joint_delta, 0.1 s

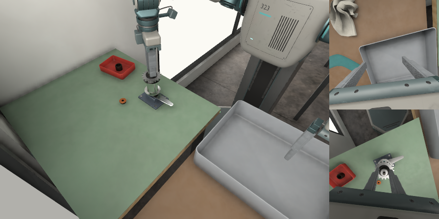R joints 117 42 -111 109 -72 82 88, 565 -221 1007, -1 0 -100, 44 90 -1, 35. L joints 106 61 -92 110 -79 98 -130, 541 365 1022, 0 0 -100, 0 -100 0, 128. Torso joints 647. Base. Camera 927 256 1459, -44 -49 -75, -74 67 -1

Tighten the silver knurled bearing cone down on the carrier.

R475506535501485524144500 L500500500500500499500500 B500500500
